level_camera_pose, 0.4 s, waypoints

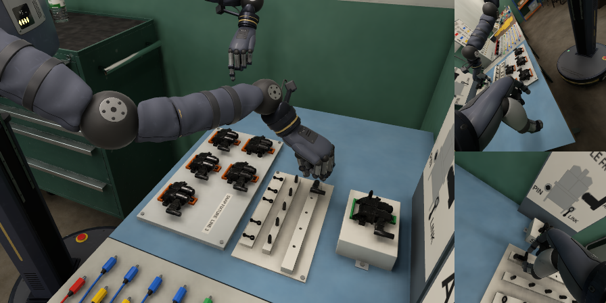R 193 499 598, 12 99 4, 87 -8 -48, 11, tips 15 28 124, 15 65 126, 7 44 74, -10 40 66, -22 39 59. L 25 431 1037, 0 100 0, 34 0 94, 45, tips 15 -6 124, 15 -88 126, 6 -44 74, -10 -40 66, -22 -39 60. Base. Camera 552, -1 59 81, 100 2 0
R548625400512599504587492452011t500500500i500500500m500500500r500500500l500500500 L506608509500600500534500594045t500500500i500500500m500500500r500500500l500500500 B500500500

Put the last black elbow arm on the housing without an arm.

R551631402512599504588491453012m499500500 Lm500500499
